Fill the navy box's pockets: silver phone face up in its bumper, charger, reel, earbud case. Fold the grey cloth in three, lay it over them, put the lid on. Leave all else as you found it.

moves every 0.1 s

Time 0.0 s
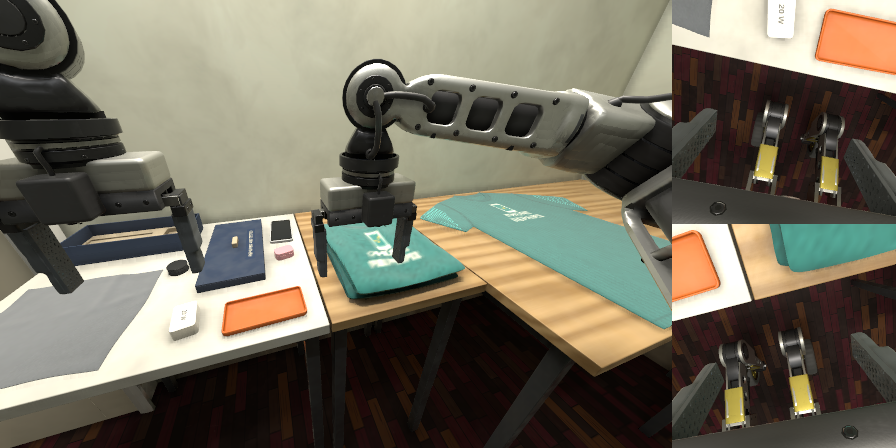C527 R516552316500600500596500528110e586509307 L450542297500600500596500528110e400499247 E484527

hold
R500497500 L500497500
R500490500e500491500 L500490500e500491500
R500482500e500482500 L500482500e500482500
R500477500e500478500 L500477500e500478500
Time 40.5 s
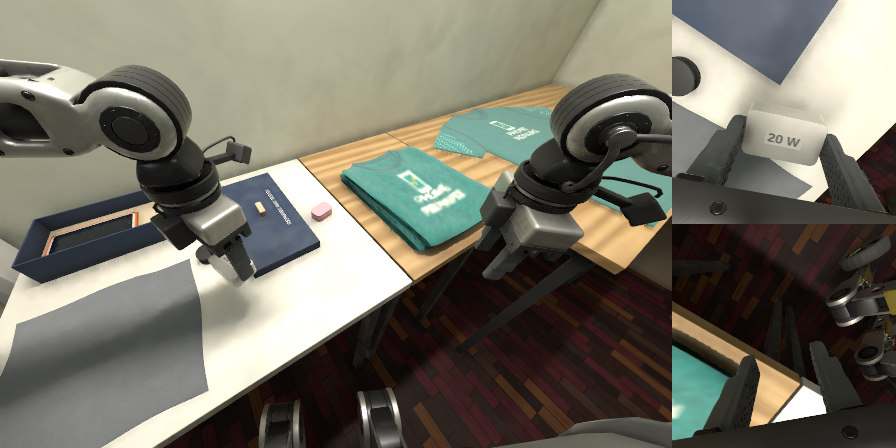C546 R566574300500600500480500402045e629523266 L464572299500600500583500445063e398508272 E494546

L460500537500478500500e484506484
L459501537500478501500
L459501536501478501500
L460501536501477500500
L460501536500477500500
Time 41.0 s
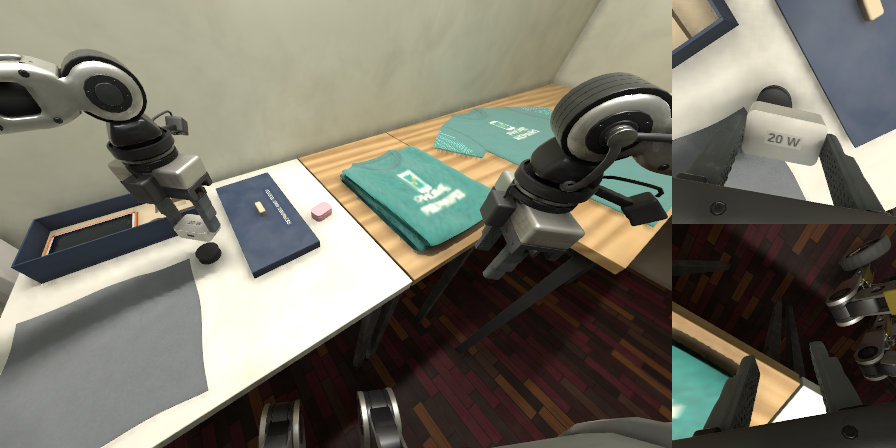C546 R566574300500600500480500402045e629523267 L443572317501600500598499480063e392512266 E494546

L460501536500478501500
L460501537501478501500e504501506
L460500537501478500500e506500508
L460500537501478500500e509501512
L460501536500478501500
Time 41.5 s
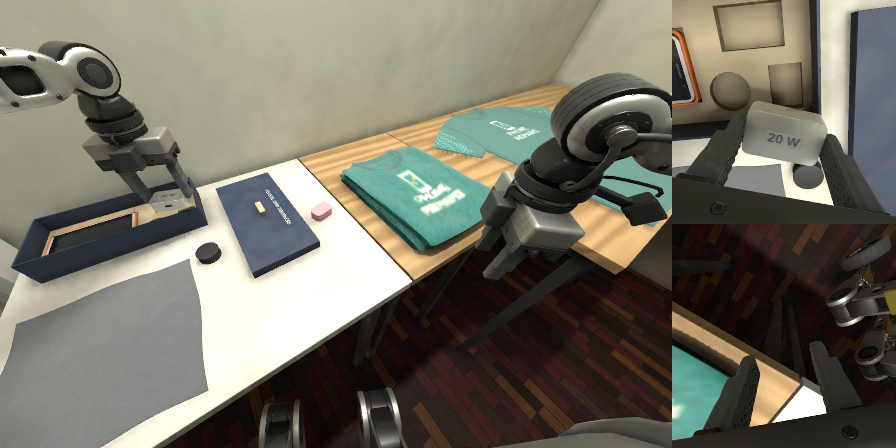C546 R566574300500600500480500402045e629523267 L418573339501600500596499527063e394513270 E494546

L462501535500479501500
L466501532501481500500
L475500525501486501500
L484500517501491501500
L493500509501495501500
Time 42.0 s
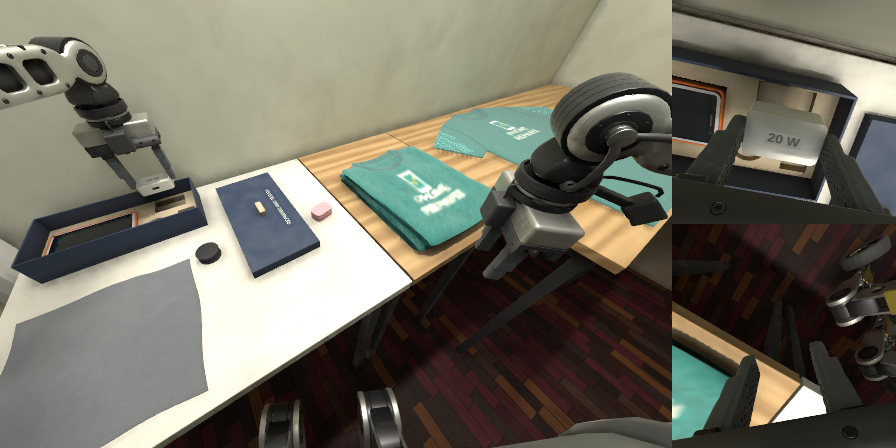C546 R566574300500600500480500402045e629523266 L404573352500600500585500553063e402517279 E494546

hold
L500499501500500500500
hold
hold
L501510500500501500500
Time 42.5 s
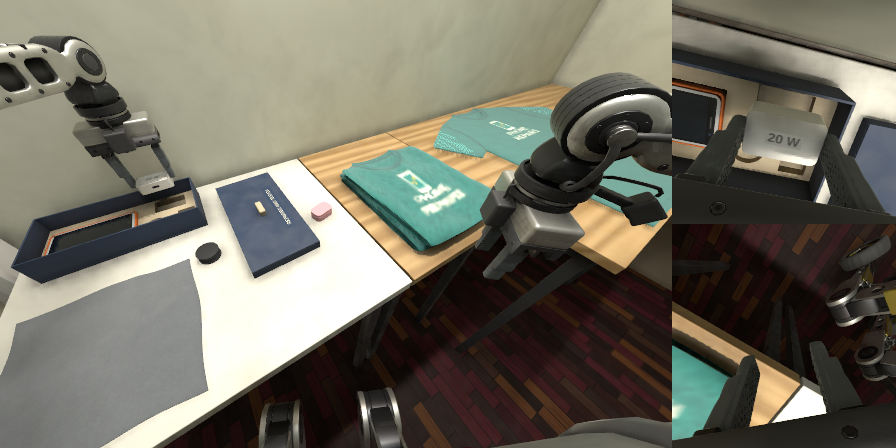C546 R566574300500600500480500402045e629523267 L404573352500600501585500553063e403517280 E494546

L501520500
L500525500
L500523501
L500517500
L500511500
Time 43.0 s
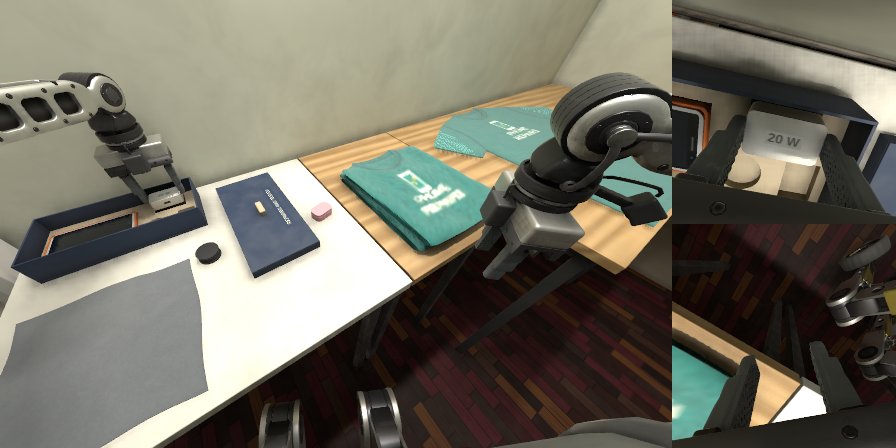C546 R566574300500600500480500402045e629523266 L404584352500600500585500552063e403522280 E494546

L500508500
L501509500e501501502
L501509500
L500507500
L499505500
